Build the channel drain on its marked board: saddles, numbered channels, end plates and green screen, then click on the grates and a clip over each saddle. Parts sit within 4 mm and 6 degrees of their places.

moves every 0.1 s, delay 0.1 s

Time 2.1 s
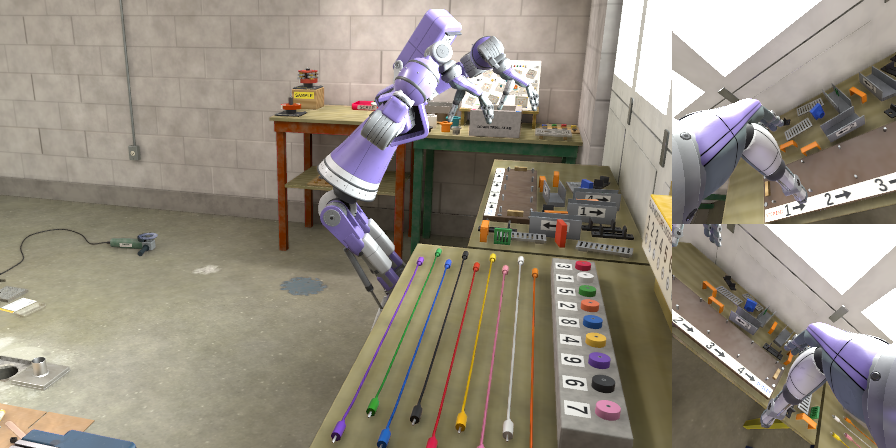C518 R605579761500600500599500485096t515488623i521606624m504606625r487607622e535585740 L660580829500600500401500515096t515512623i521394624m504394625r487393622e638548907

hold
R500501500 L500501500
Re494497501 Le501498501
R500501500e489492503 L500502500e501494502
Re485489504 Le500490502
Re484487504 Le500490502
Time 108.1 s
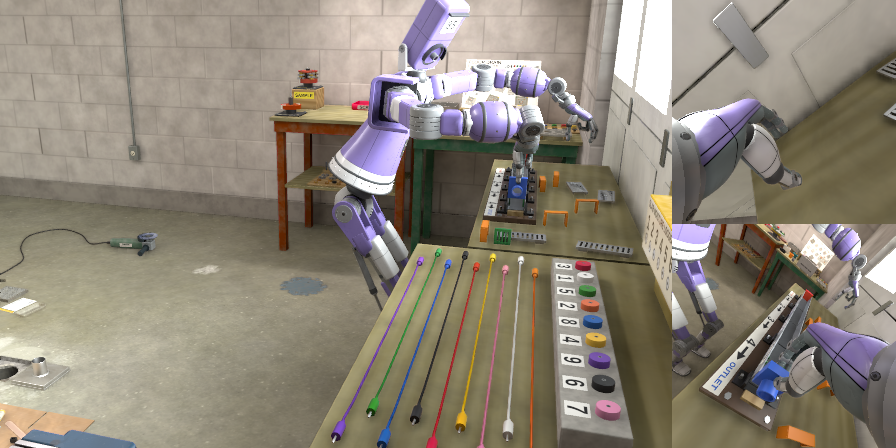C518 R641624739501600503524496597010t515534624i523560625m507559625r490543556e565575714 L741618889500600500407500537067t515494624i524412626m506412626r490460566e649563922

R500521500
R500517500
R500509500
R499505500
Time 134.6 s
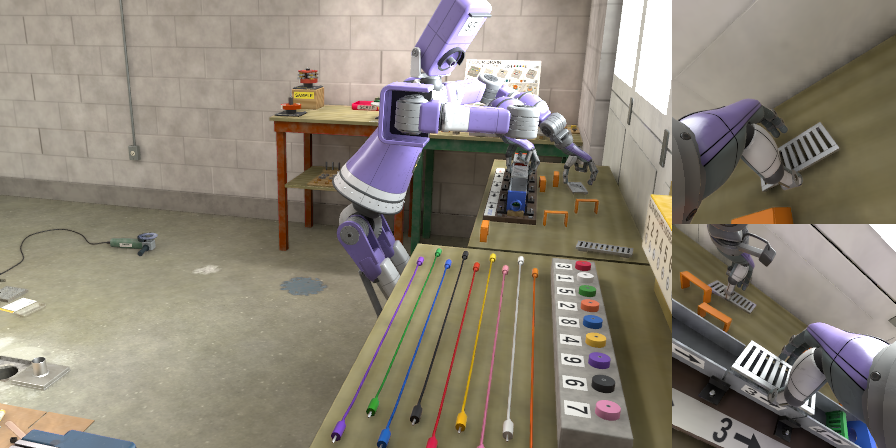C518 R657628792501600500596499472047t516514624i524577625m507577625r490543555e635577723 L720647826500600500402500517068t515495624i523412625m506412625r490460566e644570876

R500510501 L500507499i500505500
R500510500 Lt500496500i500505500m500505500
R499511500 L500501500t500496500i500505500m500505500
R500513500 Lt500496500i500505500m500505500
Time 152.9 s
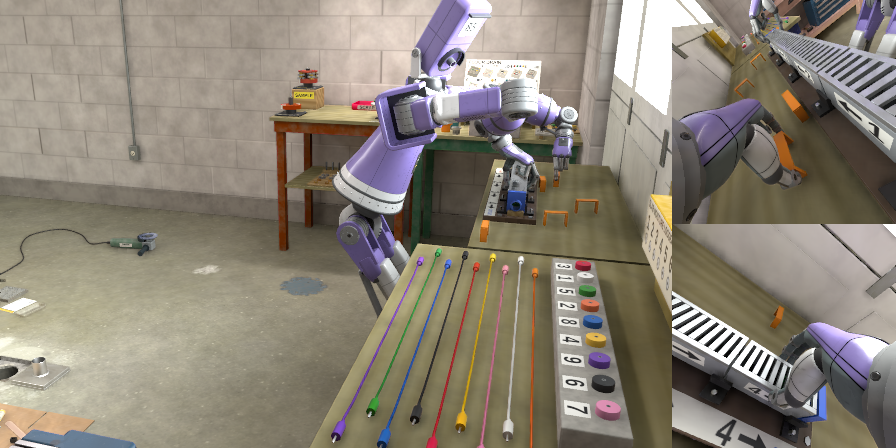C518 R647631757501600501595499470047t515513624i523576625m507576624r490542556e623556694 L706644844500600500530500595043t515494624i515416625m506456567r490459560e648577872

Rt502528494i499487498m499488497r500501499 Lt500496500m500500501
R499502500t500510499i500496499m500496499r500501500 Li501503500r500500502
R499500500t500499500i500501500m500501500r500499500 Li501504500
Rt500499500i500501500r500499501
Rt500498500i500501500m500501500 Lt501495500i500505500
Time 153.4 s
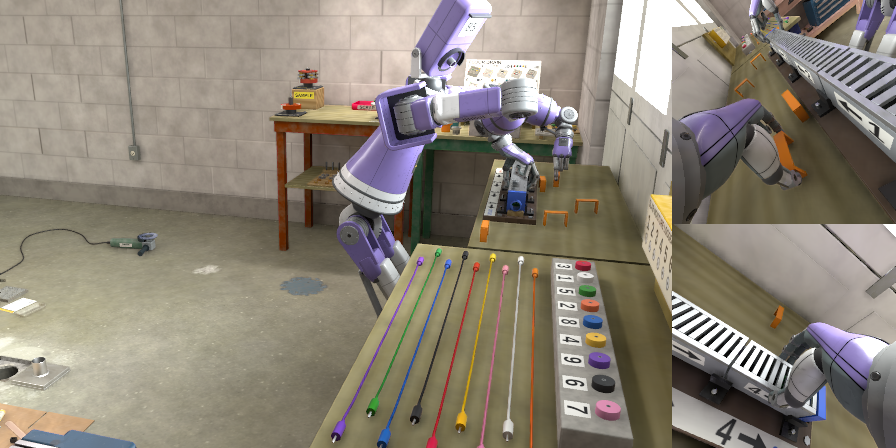C518 R647631757501600501595499470052t515511624i523577625m507578624r490542556e623556694 L706644844500600500530500595043t515494624i515415625m506456569r490459561e648577872

R500500500t500498500i500502500m500502500 Lr500500499
R501499500499500501500t500508500i500498500m500499500r500498509
R501498500t501522497i499491499m499492499r500499507
Rt502534493i499485498m499486497r500500503 Lt500496500
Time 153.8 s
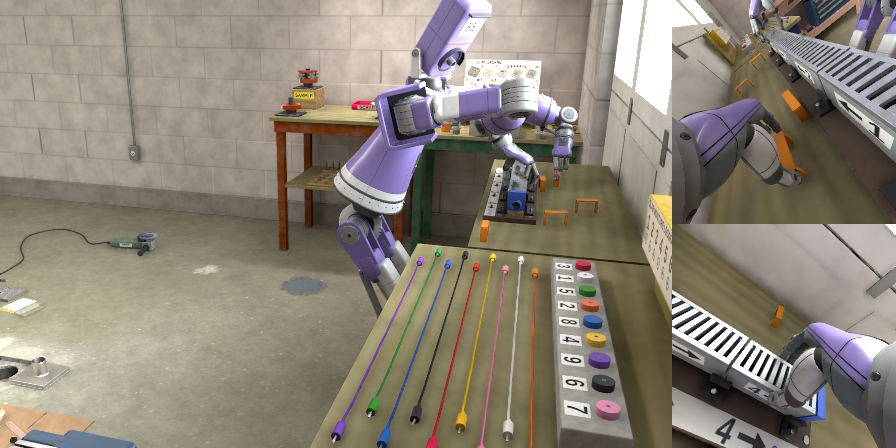C518 R647631757500600500595500470050t515514624i523578625m506578625r490540563e623555694 L706644844500600500530500595043t515494624i515416625m506456569r490459561e648577872

R500498500t503535491i499482497m499483496r500500497 Li500504500r500500501
Rt503535491i499481496m500482495r500500497
Rr500500497 Lm500500501
Rr500501497
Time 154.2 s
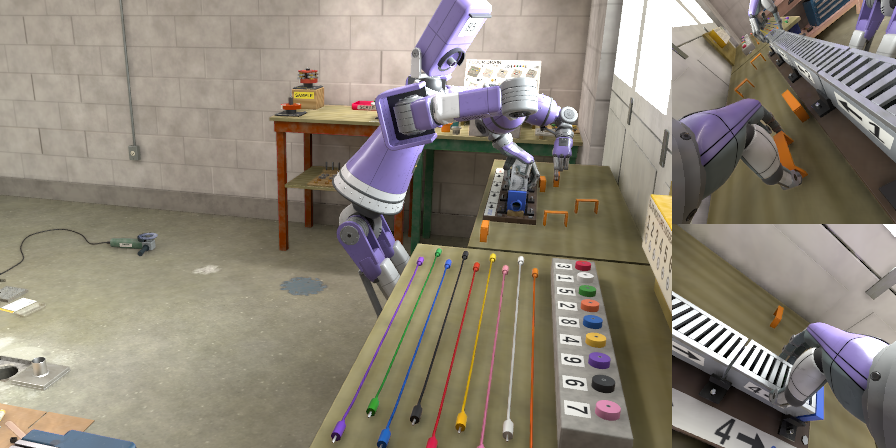C518 R647631757500600500595500470048t515515624i524577625m507577625r490541560e623555694 L706644844500600500530500595043t515494624i515415625m506456569r490459561e648577872

Lt500497500r500500501
R500499500
Rr500501498 Li500503500
hold
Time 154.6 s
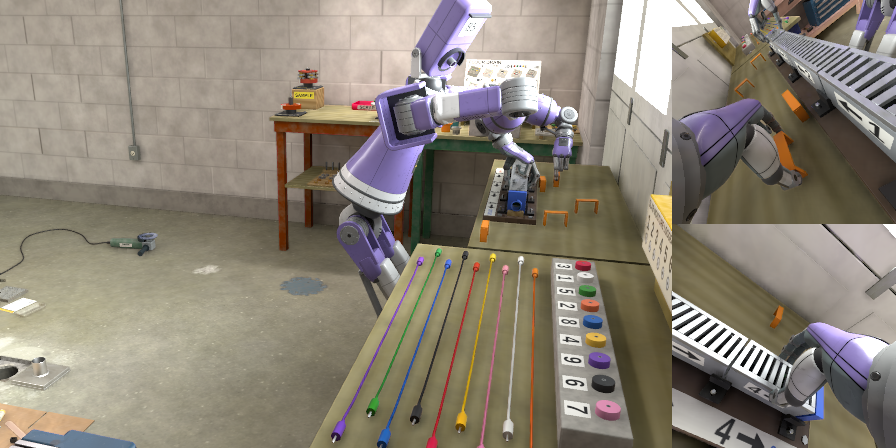C518 R647630757500600500595500470048t515514624i524577625m507577625r490542557e623555694 L706644844500600500530500595043t515494624i515416625m506456570r490459562e648577872

hold
L500492500t500488500i501511500
R500500499 L500484500500499500500t500476498i502523497m500500499r500500499
R499502499 L499476500500495500500t502464494i504534493m500500497r500500497
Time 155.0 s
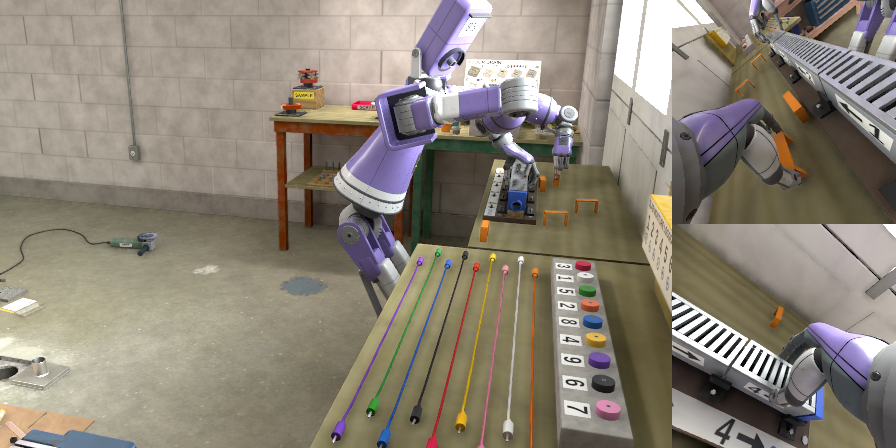C518 R647630757500600500595500470048t515514624i524577625m507577625r490542556e623555694 L707641844500600500530500595042t515493624i515416625m506456570r490459562e647576872

R499504499t503527494i498487498m499487497r500501500 L497471500500489500500t503463494i504535492
Rt501509499i499495499m500496499r500501500e501499503 L495469500500481500500t503463493i503536491m500500497r500499497
Rt500499500i500501500m500501500r500499500 L493469500499474501500m500500497r500499497e473486528
Rt500499500r500499500 L490470500499470501500m500500497
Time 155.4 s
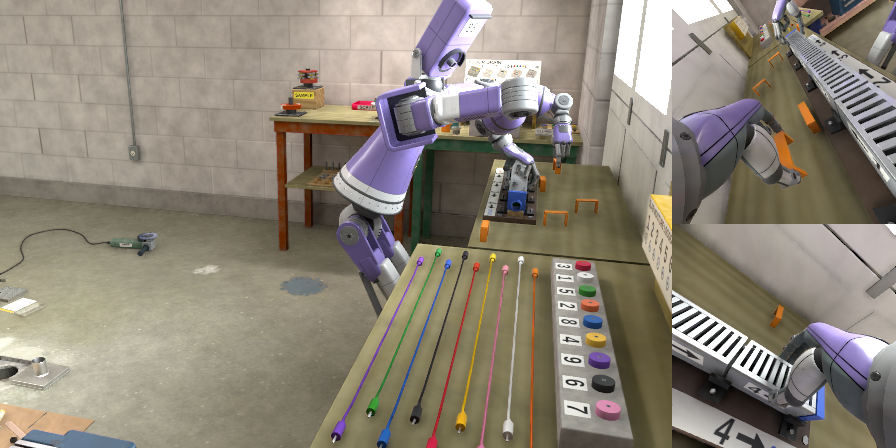C518 R647631757500600500596500470050t515513624i524578625m507578625r490543556e623555694 L704629844499600501505499600040t515492624i514417625m506456566r490458558e639572882

Rt500499500i500502500m500502500 L488470499499469500500i505536492r500499498
R500502500t500499500i500502500m500502500 L481478499500470501500m500499498
R500497500t500495500i500506500m500506500r500500502 L478479499499470501500
R500487500t500491499i500509500m500509500r500499505 L473484499499469501500
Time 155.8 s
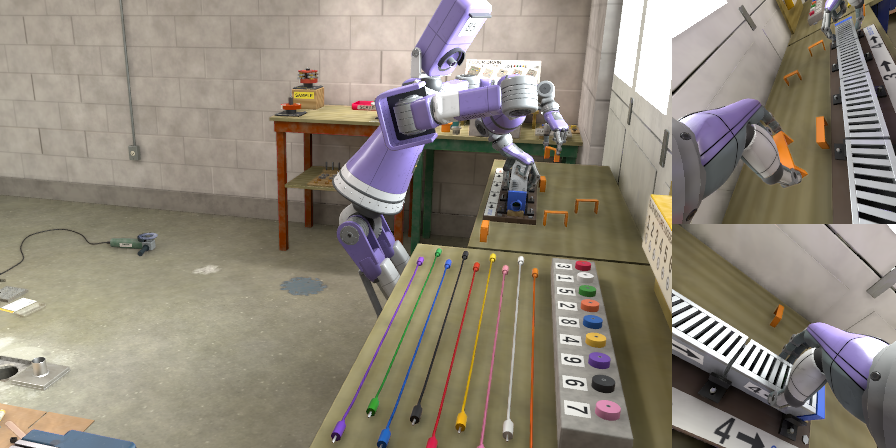C518 R647631757500600500595500470056t515510624i524581625m507581625r490542556e623554694 L698618844499600500462500593041t515492624i515417625m506455563r490457556e623570893

R500475498500499500500t500498500i500503500m500503500r500498506 L470491499499469501500
R499462493499491500500t500496500i500505500m500505500r500498506 L469495498499470501500
R497456486500482500500t500493500i500509500m499509500r500499505 L469499498499471501500
R496458474500477500500 L468500497499470501500e463513509
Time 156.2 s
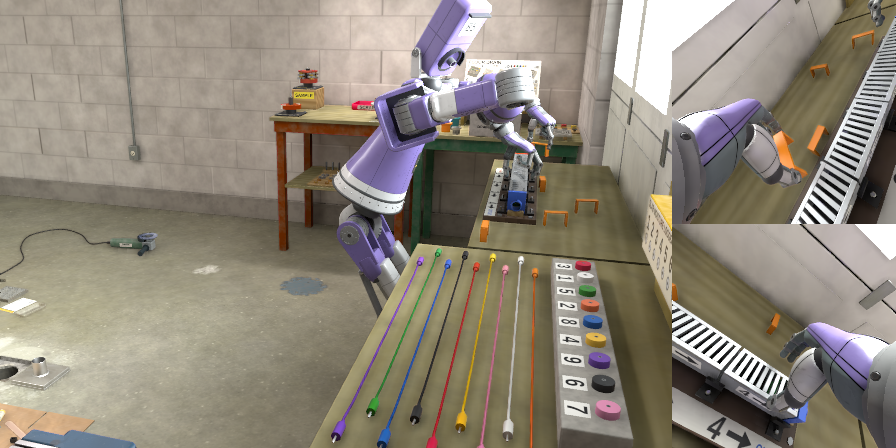C518 R646617754500600500598500483071t515504624i524589625m507589625r490540564e615546686 L685616844499600499427500568041t515492624i515417625m506455563r490457556e606575900

R494467462500476500500t500495500 L468502497499470501500e469513506
R492480454500476500500r500500501 L473505498499473500500
R490491449500475500500 L479510499499476500500
R486498448500475500500e422530459 L488508499499486501500
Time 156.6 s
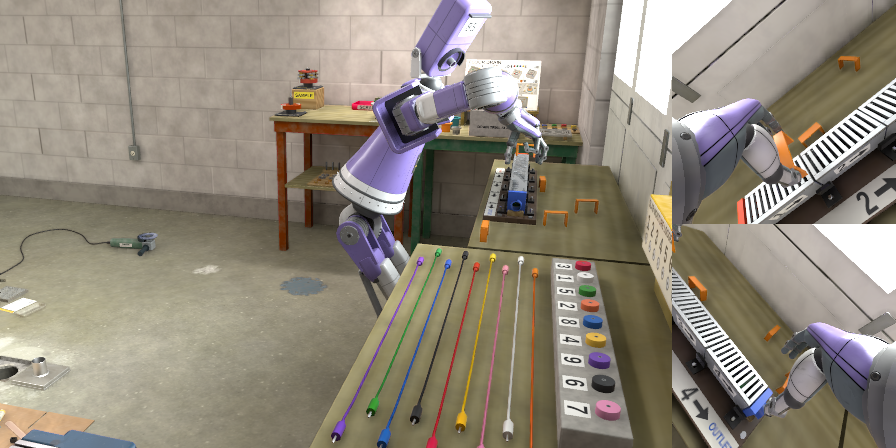C518 R643607736500600500599500517082t515499624i524595625m506595625r490540566e587550664 L674618843500600497406501535041t515492624i515417625m506455563r490457556e595579902

R481500449500475500500e423531471 L496504500500495501500
R475500451499475500500e426532481 L500500500
R469500454499475500500 L500500500
R465500459499475500500
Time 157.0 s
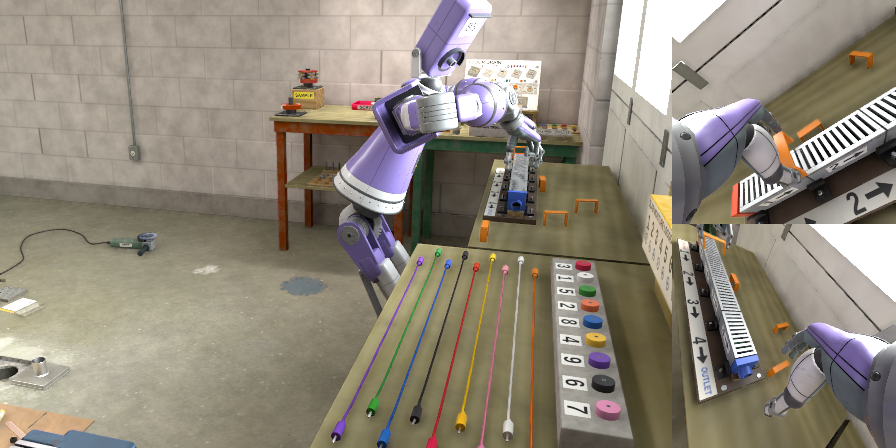C518 R633607716500600500587500550082t515499624i524595625m506595625r490540566e556563655 L673619843500600497405501530041t515492624i515417625m506455563r490457556e594579902

R461502461499475500500
R459507464499474501500
R460513467499474501500
R465524472499475501500 L500500500500499500500
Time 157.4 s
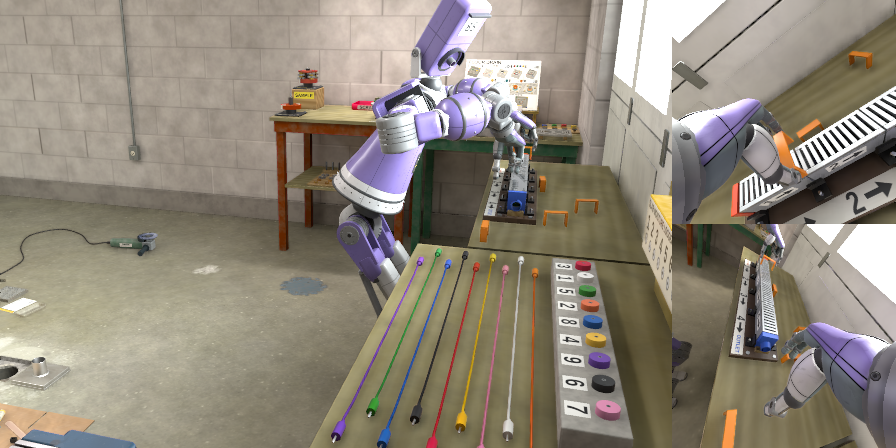C518 R617610702501600501563499578082t515499624i524595625m506595625r490540566e535574657 L673619843500600497405501530041t515492624i515417625m506455563r490457556e594579902

R471536477499475501500e481516508
R479544484499476501500
R487547489499478501500
R493542494499486501500
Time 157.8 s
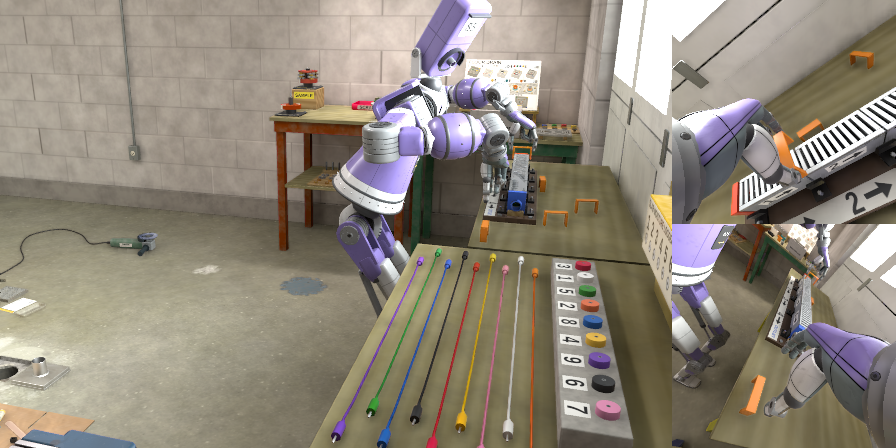C518 R607626694500600501534499594082t515499624i524595625m506595625r490540566e530578659 L672619843500600497404501530041t515492624i515417625m506455563r490457556e594579902

R497534497
R499520499
hold
hold
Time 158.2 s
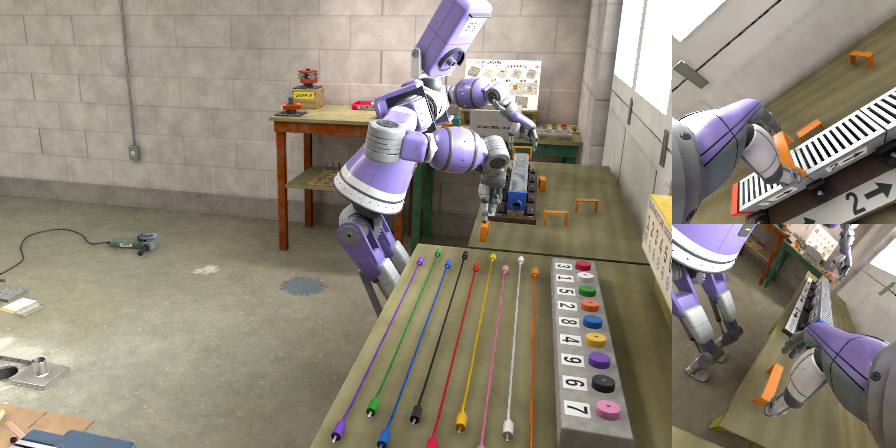C518 R607636694500600500529500596082t515499624i524595625m506595625r490540566e531578659 L673619843500600497404501530041t515492624i515417625m506455563r490457556e594579902

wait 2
L499503499502500500500
L499506499503499500500
L499507499
L499508500501499501500
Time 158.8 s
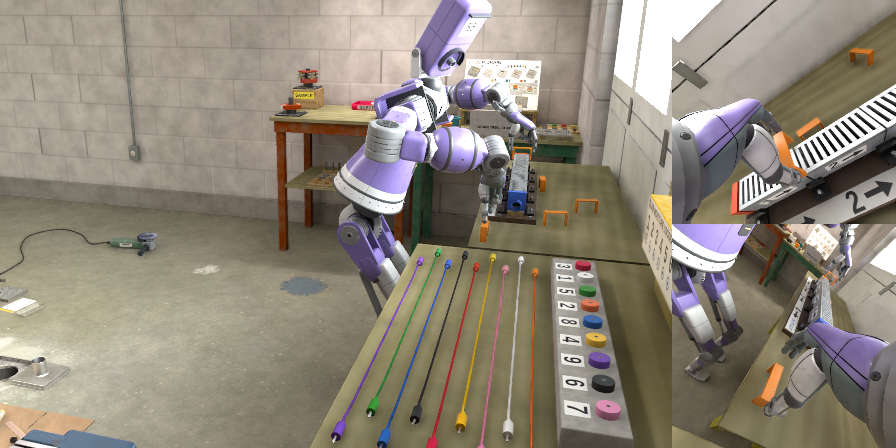C518 R607636694500600500529500596082t515499624i524595625m506595625r490540566e531578659 L672620843500600499404500529041t515492624i515417625m506455563r490457556e595578902

L499509500
L500509500
hold
hold
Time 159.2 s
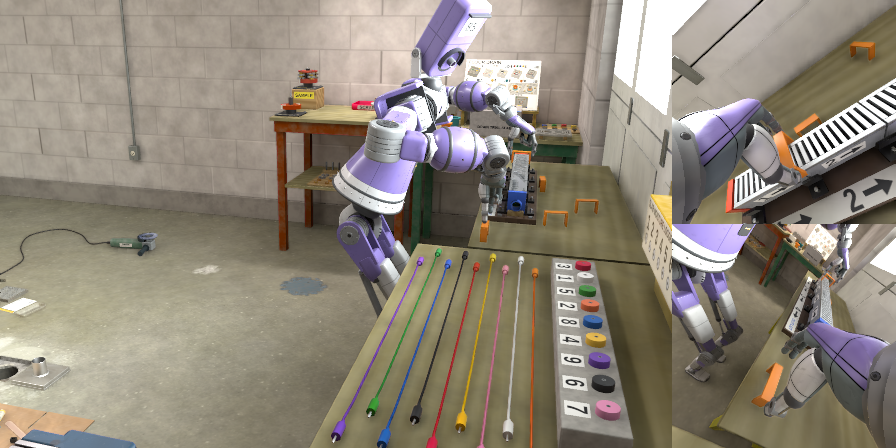C518 R607636694500600500529500596082t515499624i524595625m506595625r490540566e531578659 L672624843499600500404499528041t515492624i515417625m506455563r490457556e595578902

hold
Rm500499500
Rt500498500i497503500m499488499
Rt500494500i494507500m499461482
Rt500491499i493508499m500454464
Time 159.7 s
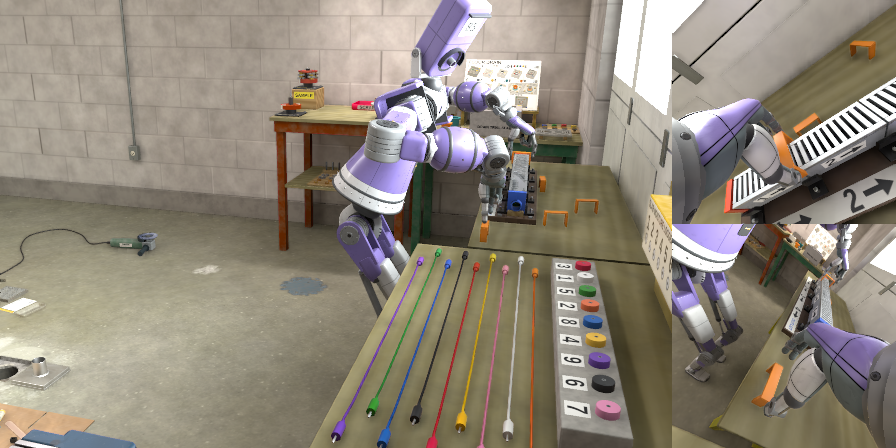C518 R607636694500600500529500596078t515496624i521599625m505579622r490540566e531578659 L672624843499600500404499528041t515492624i515417625m506455563r490457556e595578902

Rt500492499i494507499m501464458
Rm501485470
hold
Rm500499493
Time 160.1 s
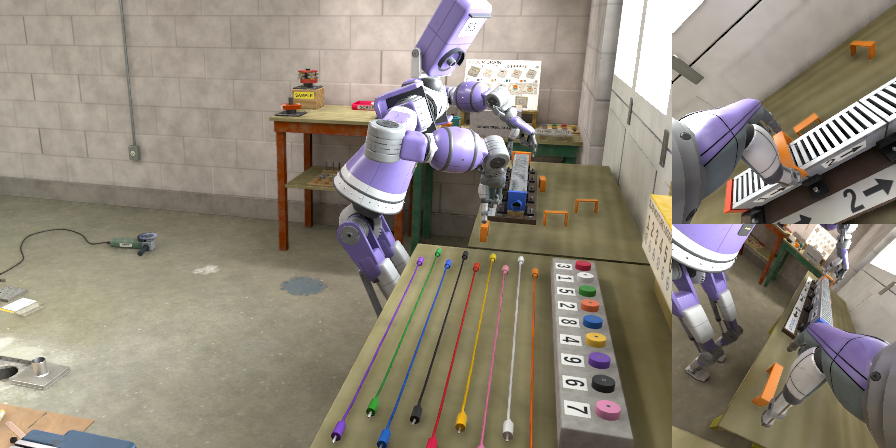C518 R607636694500600500529500596071t515488623i515606624m506543579r490540566e531578659 L672624843499600500404499528041t515492624i515417625m506455563r490457556e595578902

Rm500500495
hold
hold
hold
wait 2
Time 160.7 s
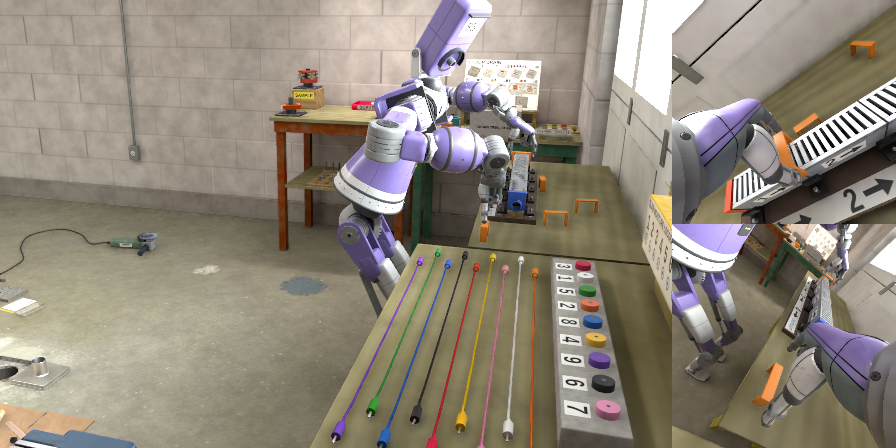C518 R607636694500600500529500596071t515488623i515606624m506543574r490540566e531578659 L672624843499600500404499528041t515492624i515417625m506455563r490457556e595578902

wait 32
R500504500t500505501i500495501 L500508500
R500509500t500509501i500489502 L500515500
R500517500 L500517500
R499522500t500508500i500492500 L501515500
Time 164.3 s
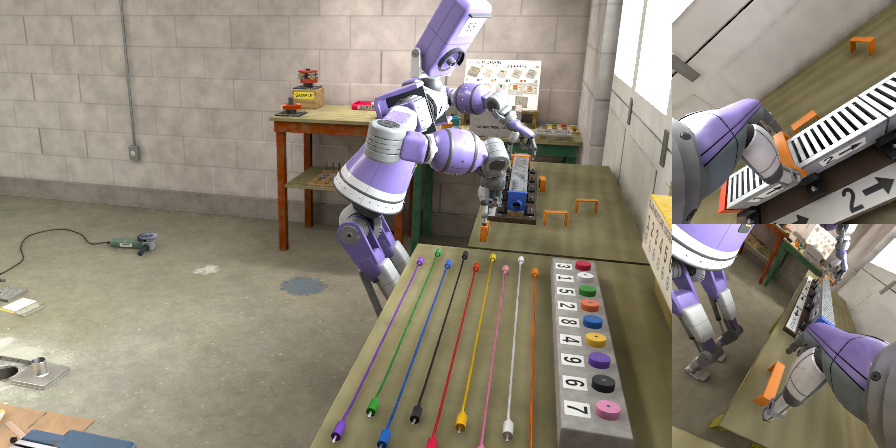C518 R607639693500600500529500596059t515496624i515596625m506543574r490540566e532577658 L672629843499600500404499528041t515492624i515417625m506455563r490457556e595578902

R500517500t500510500i500490500 L500513500
R500509500t500505501i500496501 L500511500e498504500
R500503500t501517500i501484500m500500498r500501498 L499510501
Rt500504500i500497500m500500501r500500501 L500512501
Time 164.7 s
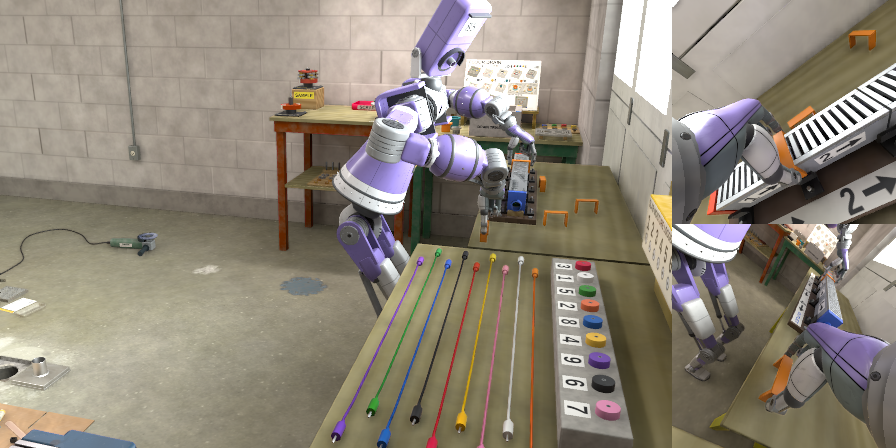C518 R606644693500600500529500596044t515506625i515587626m506543574r490540565e533577658 L672632843500600500404500528041t515492624i515417625m506455563r490457556e595579902

Rt500498499i500504499m500500501r500500501 L500515501
Rt500509500i500492500m501500500r500500499 L500516501
Rt501523498i501478498m500500497r500500497 L499516502
R502500501t502532495i502468495 L499515502500500501500
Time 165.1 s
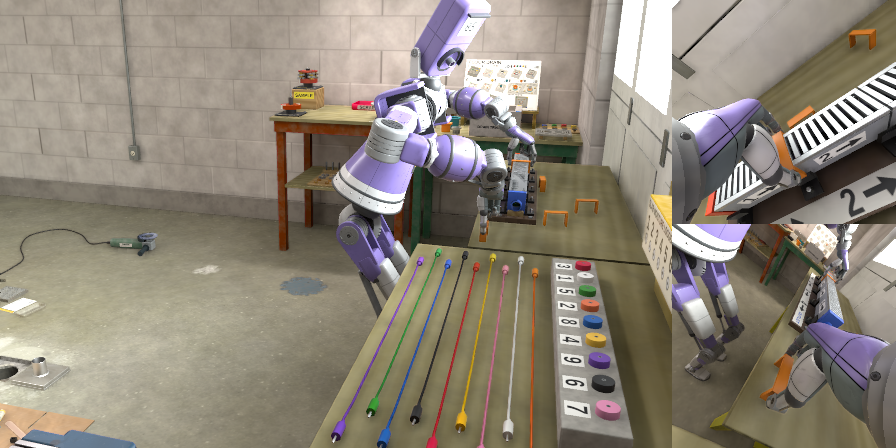C518 R606644693500600500529500596041t515508625i515585626m506543573r490540564e533577658 L672633842500600500404500529042t514493624i514418625m506455563r490457556e595578902

Rt502527496i502473496m500500497r500500497 L499510502
Rt501522497i502478497m500500497r500500497 L499506502
Rt501516499i502484499m500500497 L499505502
Rt500511499i501488499m500500497r500500497
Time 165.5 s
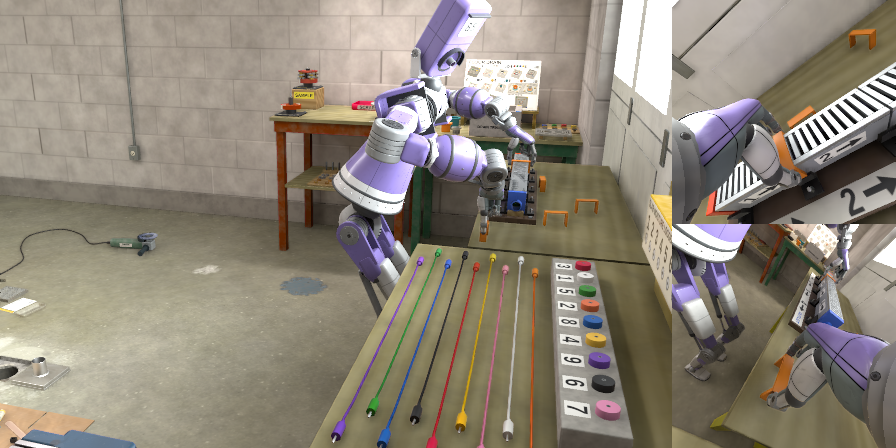C518 R606644694500600500529500596041t515509624i515585626m506543569r490540561e533577658 L672632843500600500404500529041t515493624i515418625m506455563r490457556e595578902

Rt500508500i500492500m500500497
Rt500506500i500494500m500500497r500501497
Rt500504500i500496500m500501498r500501499 L499505501
Rt500503500i500497500m500501500r500501501 L499501501
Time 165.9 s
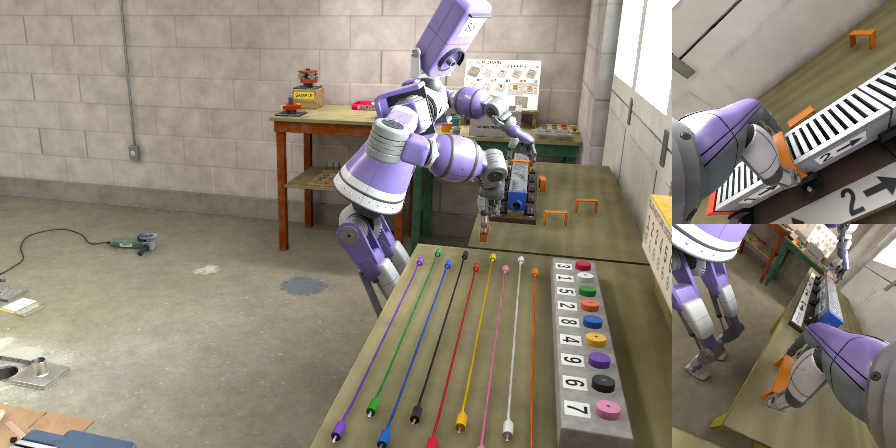C518 R606644694500600500529500596042t515508624i515586625m506544566r490541558e533577658 L672632843500600500404500528041t515493624i515418625m506455563r490457556e595578902

Rt500505500i500496500m500500502 L499497501
Rt500507500i500494500 L499496501
Rt501509500i501492500m501500500r500501500
Rm500501498r500501498
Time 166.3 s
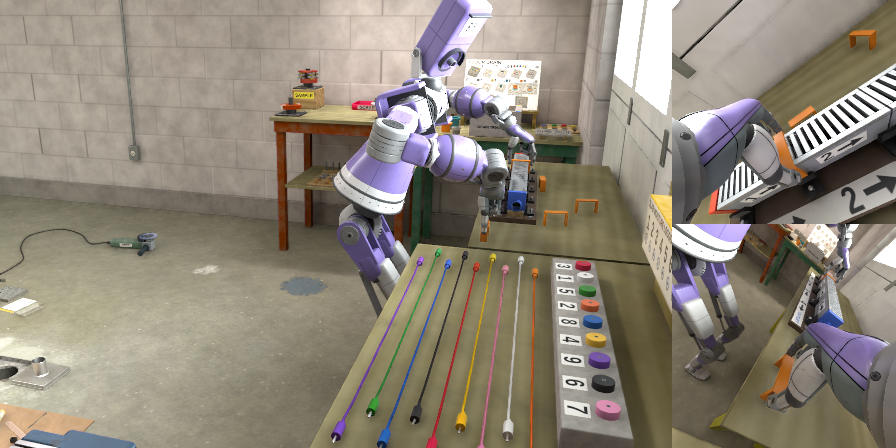C518 R607644694500600500529500596042t515508624i515586625m506544567r490542559e533577658 L672631843500600500404500529041t515492624i515417625m506455563r490457556e594578902

Rt500508500
R500499500t500511500i500489500 Lt502472496i503527495
R500492500t501522498i502478498 L500501500t501491500i501509500
R500483500t502534494i503466494 L500502500t500501500i500499500
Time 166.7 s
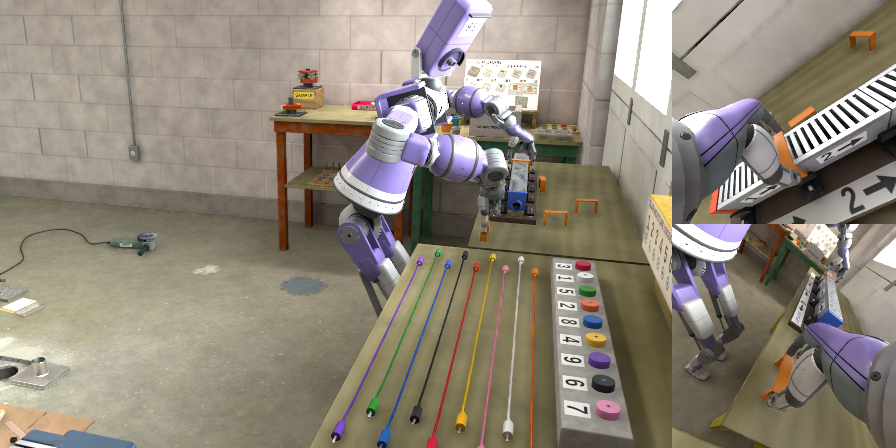C518 R607643694500600500529500596042t515509625i515585626m506545565r490542557e533577658 L672631843500600500404500528042t515493624i516417625m506455563r490457556e594578902

R500472501t502535493i503465493m500500499 Lt500501500
R501463502500501500500t503536492i503465492m500500498r500500499 Lt500501500i500498500
R503453505500506500500i503464492 L500500500t500502500i500498500
R504447507500513500500r500501499 L500498499t500504500i500496500m500500501
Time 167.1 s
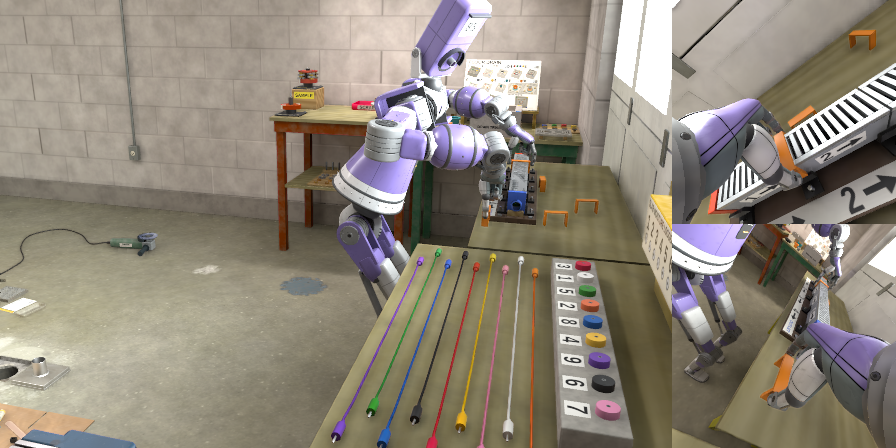C518 R607628694501600500533500595040t515510624i516585626m506545564r490542557e530577659 L672632843500600500404500529046t515495624i515414625m506455563r490457556e595578902

R506444512501518501500t503535493 L500488499500503500500t500508500i500491500m500501505r500502504
R508446516501520501500 L501476498500508500500t500506500m500502507r500501505
R512448521500520500500 L504470497500518500500t500503500m500502508r500501505
R515453526500520500500 L506471494500527500500m500500506r500501505e509500499
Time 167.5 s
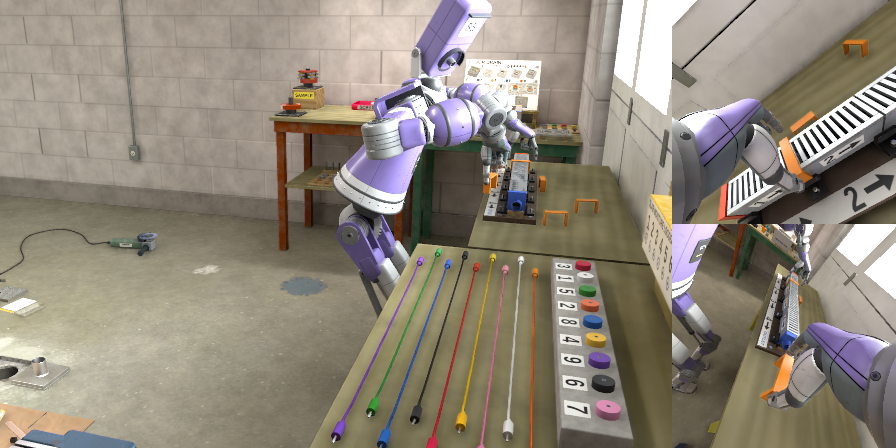C518 R611605701500600500557500582040t515510624i516585626m506545563r490543556e531575658 L673623842500600500409500541056t515502624i515405626m506457570r490458561e595578902

R519459532501520500500 L510474490500531500500t500499500m500499504r500501505
R522463538501521500500 L514478486500533500500
R524472542501520500500 L518487482500532500500
R526479545501520500500e550460499 L520494480500532500500m500500501
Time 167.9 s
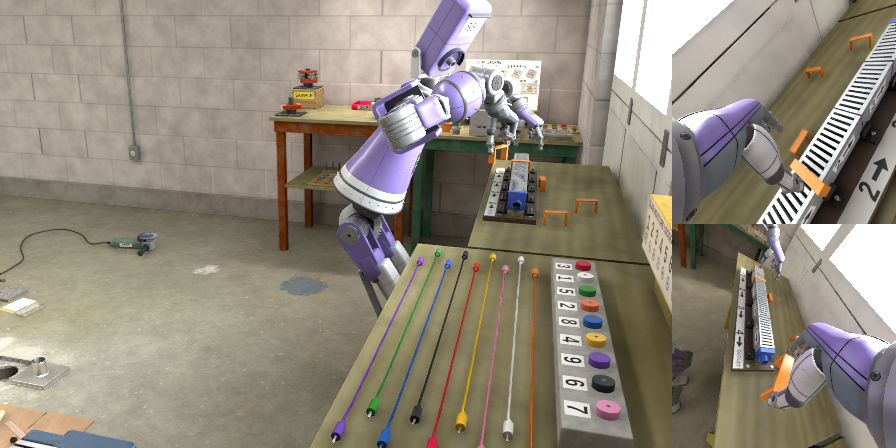C518 R619590716500600499578500562040t515510624i516585626m506545563r490543556e547565655 L678614836500600500436499577056t515501624i515405626m506456573r490459566e606575900

R527487547501520500500e555456505 L520504480500532500500
R528492549500521500500e564457512 L518512481500533500500
R528498550501521500500 L515520485500532500500
R528502550501521500500 L511526489500532500500
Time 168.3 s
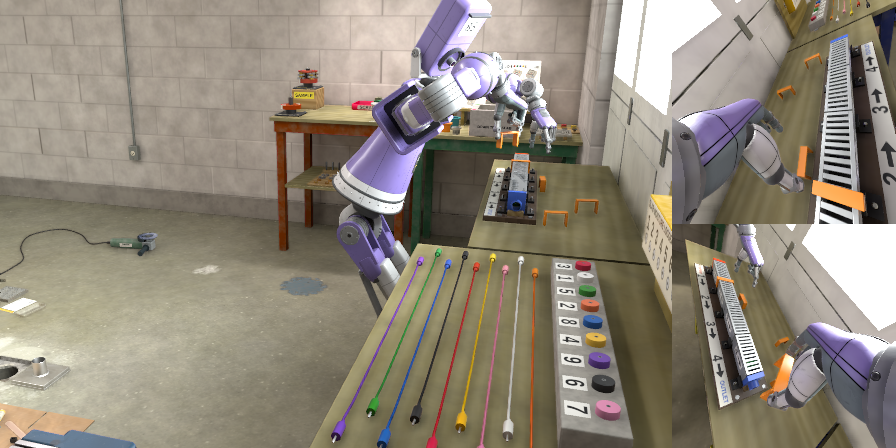C518 R631586736499600499593501537040t515510624i516585626m506545563r490543556e574547660 L686619829499600501478499598056t515501624i515405626m506456574r490459566e623571893

R527504550501521499500 L507528493499532499500
R527509549501521499500 L504530496499531499500e528499481
R527516548501521499500 L503531498500523499500
R526522546501521500500e554480562 L502529499500512499500
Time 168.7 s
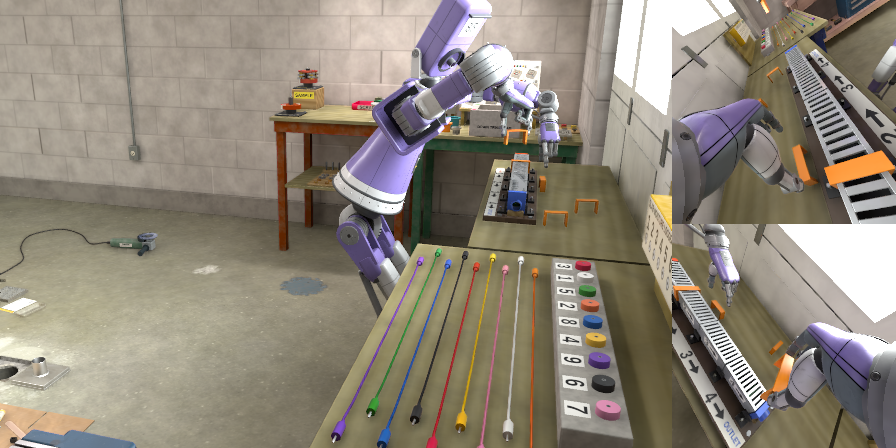C518 R642589756500600500600500508040t515510624i516585626m506545563r490543556e600532680 L688631826500600500519500598056t515501624i515405626m506456574r490459566e634571886

R523531542501520500500e549492562 L500520499500504500500
R520537536500520499500e543501560 L500507500
R515545526500519499500e537512551
R511548519500517500500e532520543 L500499500
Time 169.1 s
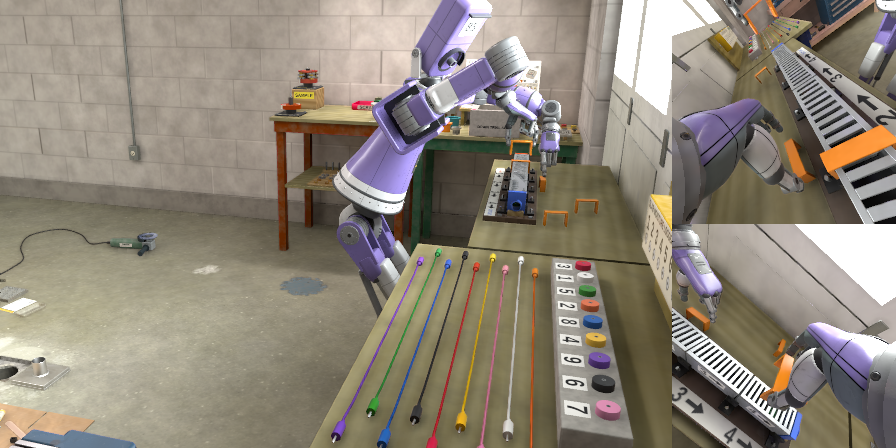C518 R651604771500600500598500480040t515510624i516585626m506545563r490543556e618532705 L688636826500600500522500597056t515501624i515405626m506456574r490459566e636572885

R506544510501510500500e522520527
R502533504e513516512
R500519501
R499507500500500500500
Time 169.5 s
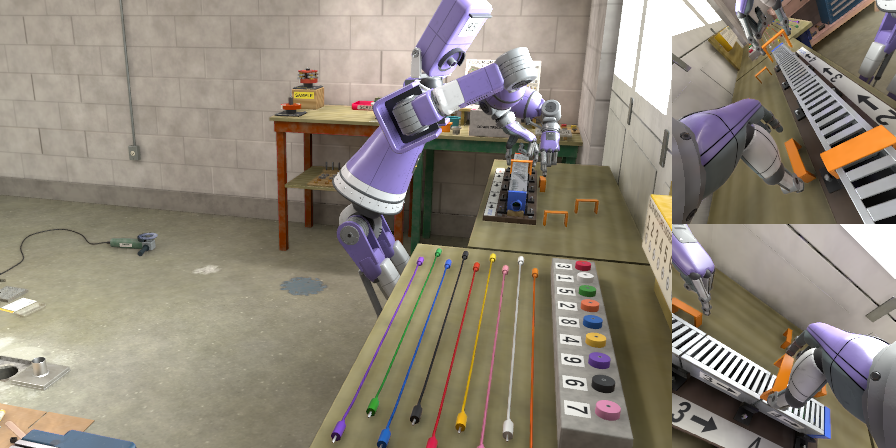C518 R652619774500600500596500471040t515510624i516585626m506545563r490543556e625539713 L688636826500600500522500597056t515501624i515405626m506456574r490459566e636572885

Rt504535493m500500499
hold
hold
R499500500499500500500
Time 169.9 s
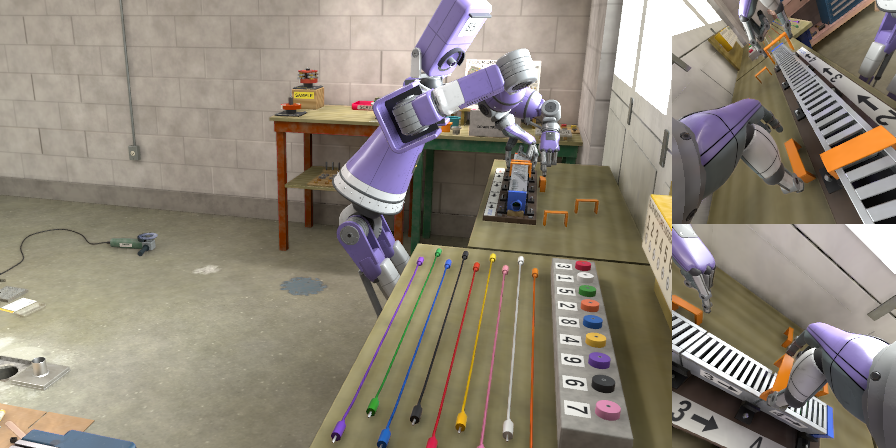C518 R652619774500600500596500471040t516509625i516585626m506545562r490543556e625539713 L688636826500600500522500597056t515501624i515405626m506456574r490459566e636572885

R498501501498501500500
R498503501
R499505501
R500507500
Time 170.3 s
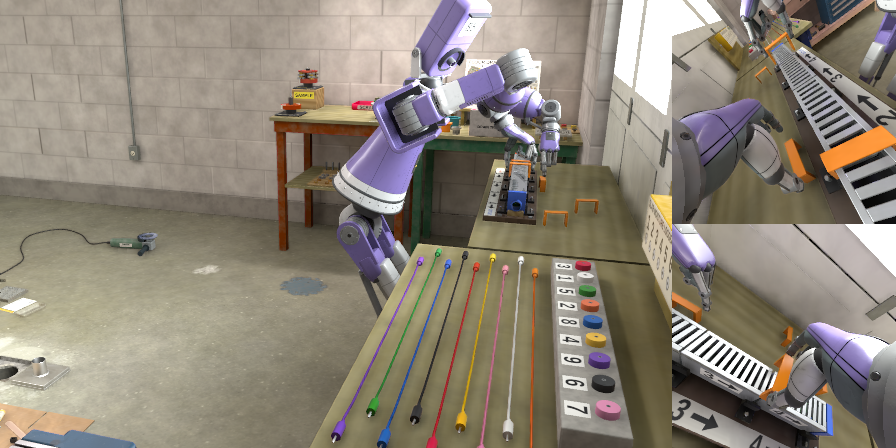C518 R651620775500600499596499470040t516509625i516585626m506545562r490543556e626539714 L688636826500600500522500597056t515501624i515405626m506456574r490459566e636572885

R500508500
R500509500
R500508500
R500505500
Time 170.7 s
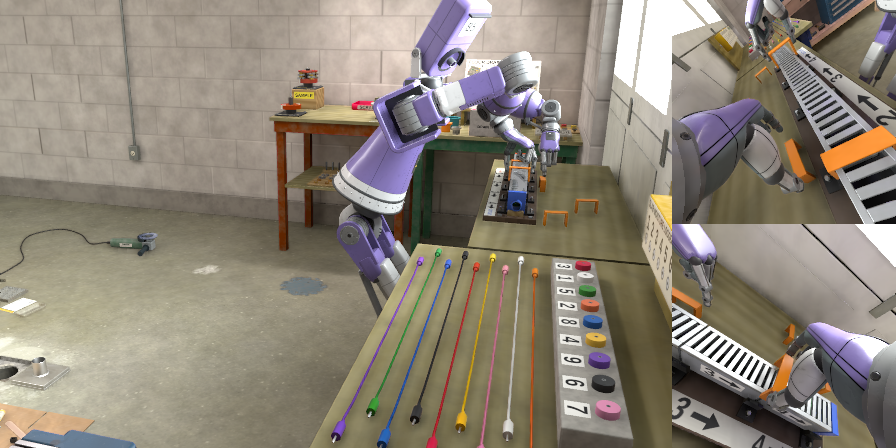C518 R652623775500600499596500471040t516509625i516585626m506545562r490543556e627541715 L688636826500600500522500597056t515501624i515405626m506456574r490459566e636572885

hold
hold
hold
R500508500500499500500 L500508500
R500515500 L500516500500501500500
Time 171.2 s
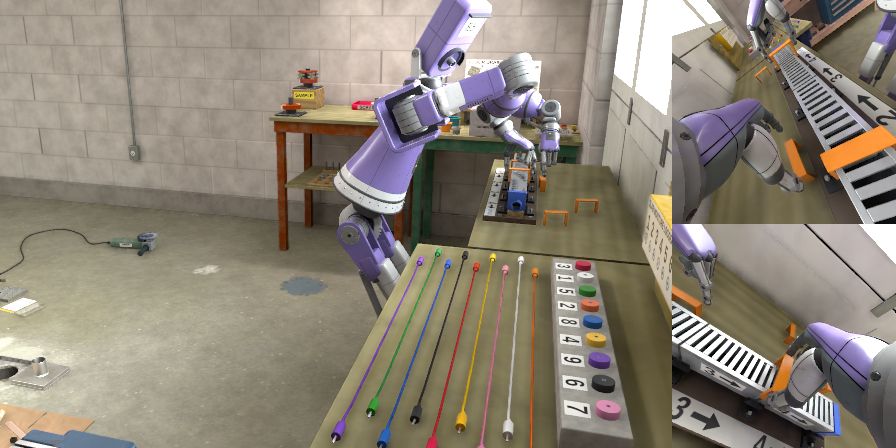C518 R651625775500600499596499471040t516509625i516585626m506545562r490543556e627542715 L688636826500600500522500597056t515501624i515405626m506456574r490459566e636572885

R500519500500499500500 L500520500
R500516500 L501517500t500496500i500502500
R500514500 L500512500t500494500i500505500
R500511500 L500507500t500494500
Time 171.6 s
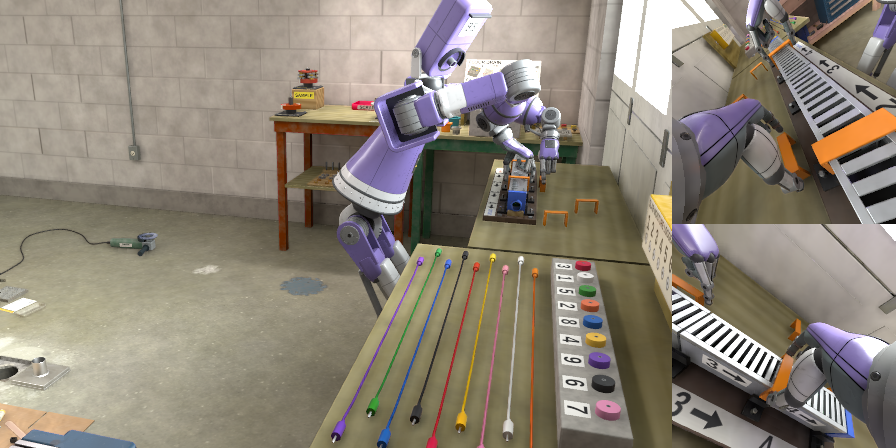C518 R651632775500600499596499472040t516509625i516585626m506545562r490543556e630547716 L688644826500600500523500597051t515498624i515407626m506456574r490459566e637574883

R500509500e502503502 Lt500494500i500505500
R500512499e502503504 Li500505500
R500515499e503506505 Lt500498500i500501500
R499517499e504509503 Lt500490500i500509500m500500499r500500499
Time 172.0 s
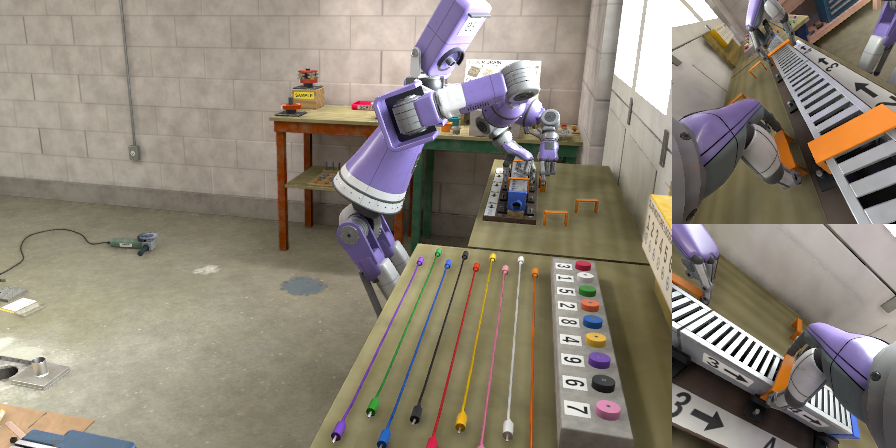C518 R652633775501600499596499472041t515509624i515584625m506545562r490543556e630547717 L688644826500600500523500597044t515493624i515412625m506456574r490459566e637574883

Re504511503 Lt501482499i501517499m500500497r500500497
Lt501478498i501521498
R499510499 Lt501482499i501517499m500500497r500500497
R499505499 Lt501486499i501514499m500500497r500500497
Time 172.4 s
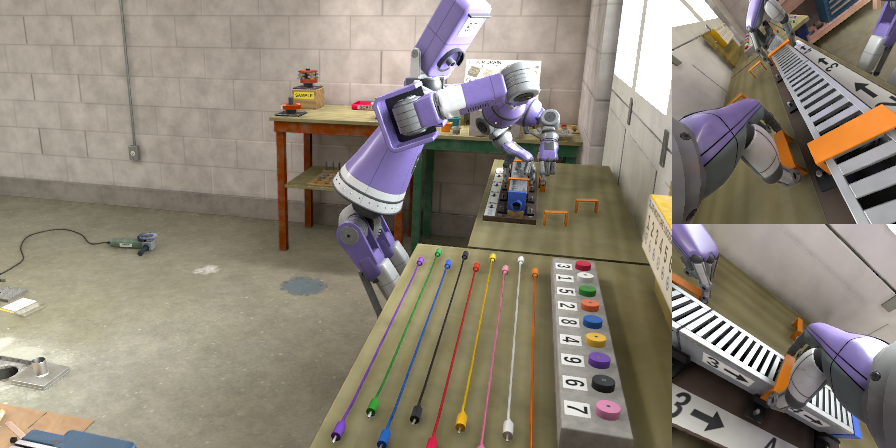C518 R652632775501600499596499472041t515509624i515584625m506545562r490543556e630547717 L688644826500600500523500597040t515491624i515414625m506456571r490459563e637575883

Lt501490500i501510500m500500497
R499506500 Lt500493500i500507500m500500497r500500497
Lt500494500i500505500m500500497r500499497
Lt500495500i500504500r500499498
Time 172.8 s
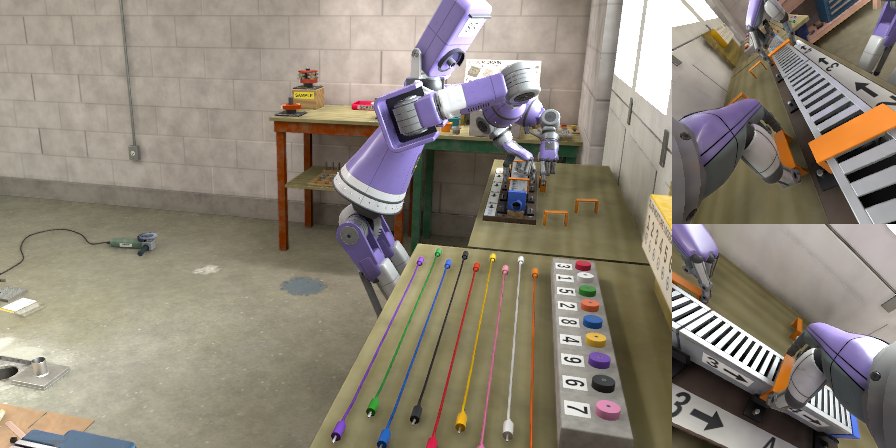C518 R652632775501600499596499472041t515508624i515584625m506545562r490543556e630547717 L688644826500600500523500597041t515491625i515414625m506456567r490459559e637574884

R499505500 Lt500494500i500505500r500499500
R499500500 Li500506500
R499496500 Li501507500
R499495500 Lt500493499
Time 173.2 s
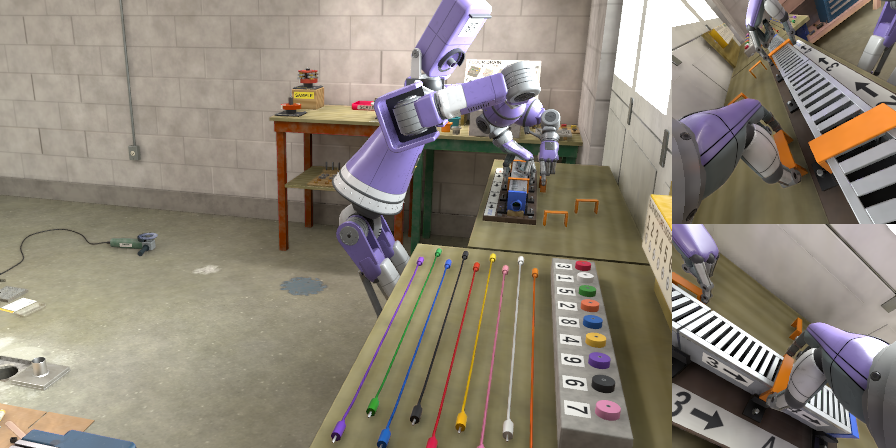C518 R651632775500600499596500472041t516508624i515584625m506545562r490543556e629547717 L688644826500600500523500597042t515491625i515413625m506456566r490458559e637575884

Rt502537493i503466493 Lr500500499
Lt500493500
Lt500495500i500505500
R500500500t501528496i502474496 L500499500t500493500i500507500m500500501r500500501
R500502500t500509500i500491500 L500493500t501482499i501518499
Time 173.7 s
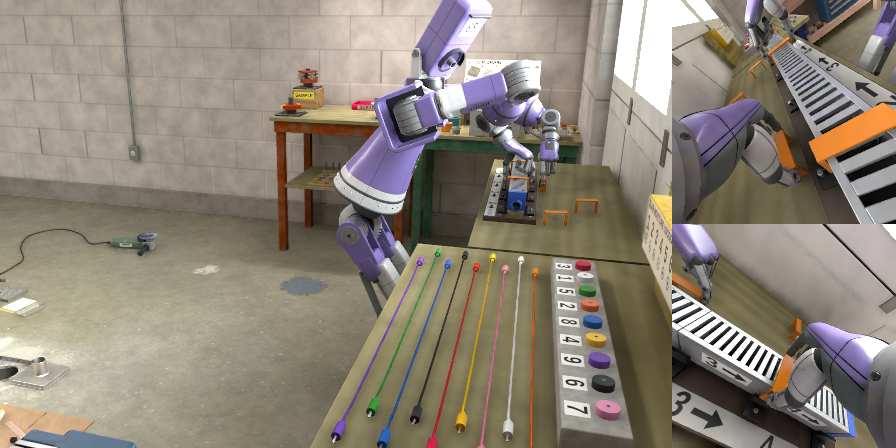C518 R651631775500600499596499472041t516509624i515584625m506545562r490543556e629546716 L688644826500600500523500597042t515492624i516414625m506456566r490458558e637574884

R500503500t500499500i500501500 L499484500500499500500t502469495i502530496
R500502500t500499500i500501500 L499473501500496500500t503464492i503535493m500499498r500500499
R500501500t500499500i500502500 L500465504500492500500t503463492i503536493r500499498
Rt500498500i500502500 L499458508500483500500m500500497r500499497
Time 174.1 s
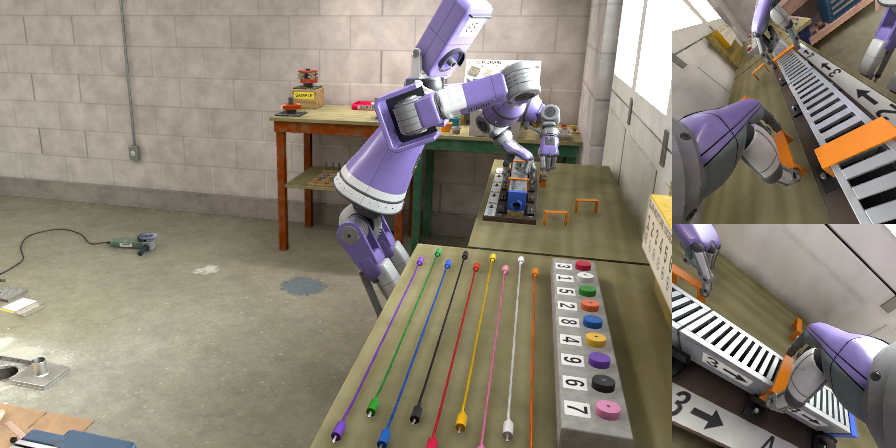C518 R651632775500600499596499472044t516506624i515586625m506545562r490543556e630547717 L688636827500600500520500598040t515490624i516414625m506456566r490458559e634572886

R500498500t500495500i500504500m500500501r500499501 L499456513500474500500m500500498
R500488500t500490500i500509500m500499505r500498504 L498457520500470500500m500500498
R502476499t499493500i500507500m500499506r500499505e492482494 L497461527500470500500
R511467495500498500500t499497500m500500506r500499505e488479487 L496470535500469500500
